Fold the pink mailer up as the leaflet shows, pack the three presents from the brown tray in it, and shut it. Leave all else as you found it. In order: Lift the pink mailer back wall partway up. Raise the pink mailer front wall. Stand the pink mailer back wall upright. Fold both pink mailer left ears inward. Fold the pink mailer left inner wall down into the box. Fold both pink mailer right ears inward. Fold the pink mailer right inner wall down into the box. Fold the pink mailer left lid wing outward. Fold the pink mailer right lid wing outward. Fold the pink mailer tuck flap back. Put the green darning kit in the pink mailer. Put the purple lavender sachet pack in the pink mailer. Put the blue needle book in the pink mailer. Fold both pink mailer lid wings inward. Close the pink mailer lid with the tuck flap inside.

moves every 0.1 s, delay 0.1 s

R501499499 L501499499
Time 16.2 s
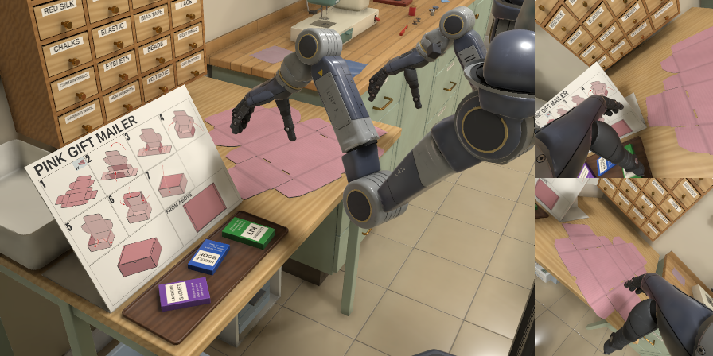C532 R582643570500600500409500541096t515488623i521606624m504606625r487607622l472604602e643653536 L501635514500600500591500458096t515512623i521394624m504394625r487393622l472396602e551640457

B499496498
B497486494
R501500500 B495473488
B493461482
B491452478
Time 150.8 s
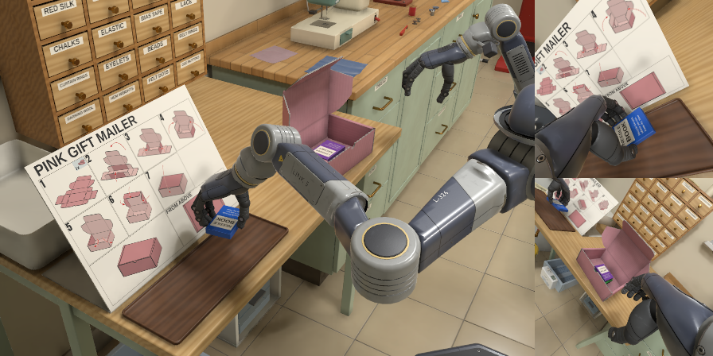C532 R599638570483599503403483518066t515506625i521587626m504587625r488588622l473590609e677654578 L484664479500600500591500458050t516486624i521421625m504421625r488421622l473425609e540621397

L538494539500506500500e488496520
L538494539500506500500e487496524
L538493539500507500500e487497527
L538493539500507499500e487496531
L538494539500507499500e488496534
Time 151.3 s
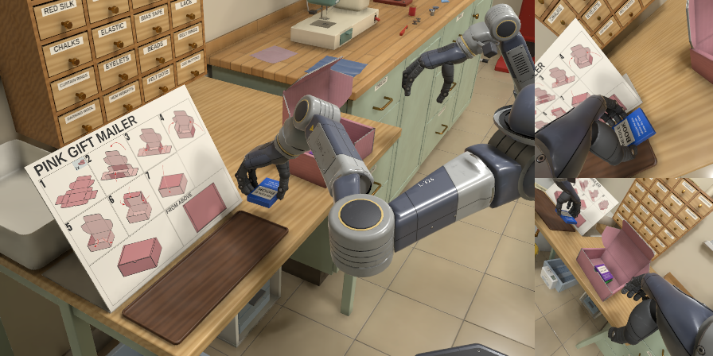C532 R599638570483599503403483518066t515506625i521587626m504587625r488588622l473590609e677654578 L505660501500600500585500447050t515486624i521421625m504421625r488421622l473425609e533619410

L538494539500507500500e489495536
L538494539500506500500e491497540
L537495540500504500500e493497544
L536497541501503500500e496496547
L535498541e499496548
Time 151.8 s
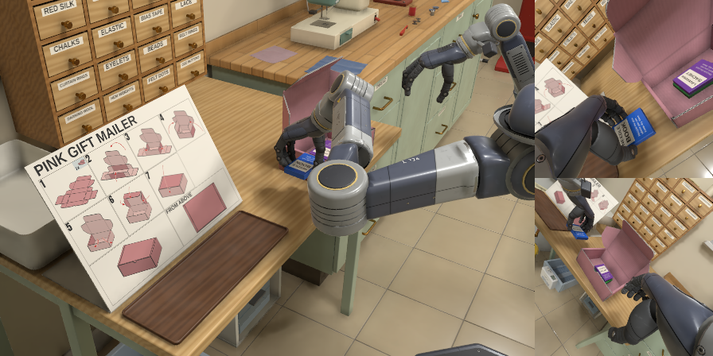C532 R599638570483599503403483518066t515506625i521587626m504587625r488588622l473590609e677654578 L525657524500600500579500438050t515486624i521421625m504421625r488421622l473425609e528617433

L534499542500501500500e503496552
L531499544e507497552
L526501546e511497550
L514503548e515498548
L502506549e517500543
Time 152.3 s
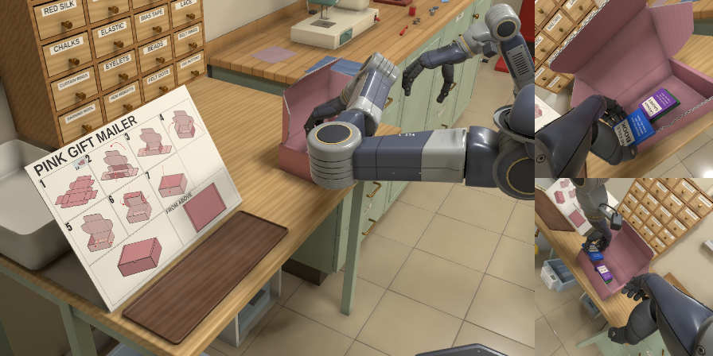C532 R599638570483599503403483518066t515506625i521587626m504587625r488588622l473590609e677654578 L542658549500600499578500437050t515486624i521421625m504421625r488421622l473425609e533615462

L496517541e516507532
L494528529e513512521
L495529514e508513510
L497523502e503511501
L499513498
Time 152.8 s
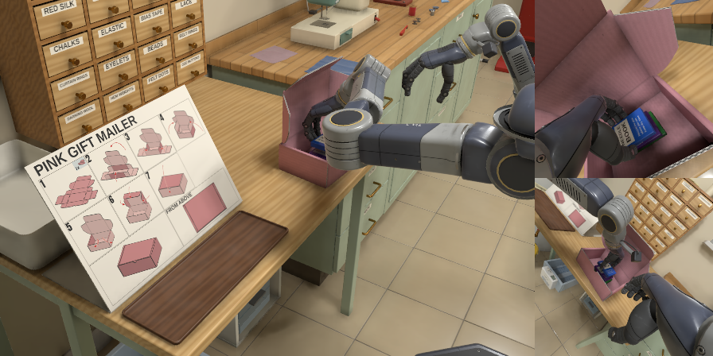C532 R599638570483599503403483518066t515506625i521587626m504587625r488588622l473590609e677654578 L540670566500600499578499437050t515486624i521421625m504421625r488421622l473425609e539619473

hold
hold
Lt499481497i500509499m501505499r500503499
hold
L500500498
L499500497
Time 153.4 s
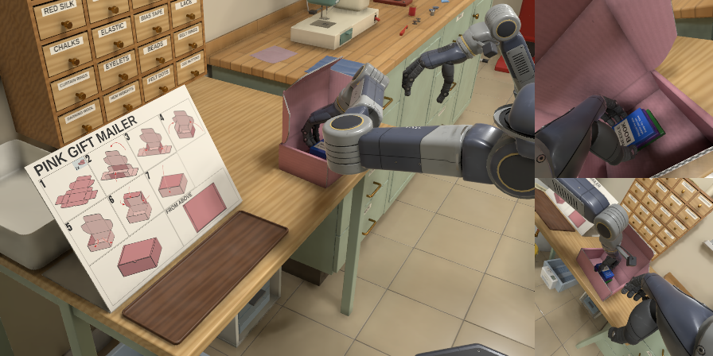C532 R599638570483599503403483518066t515506625i521587626m504587625r488588622l473590609e677654577 L540672566500600500578500437050t514486624i522421625m504421625r487421621l473425609e539620472

L499500497
hold
hold
R493499505498499501500 Lt500490499i500505500m500503500r500501500
R486499512495498502500 Lt500499500i500501500m500501500r500501500
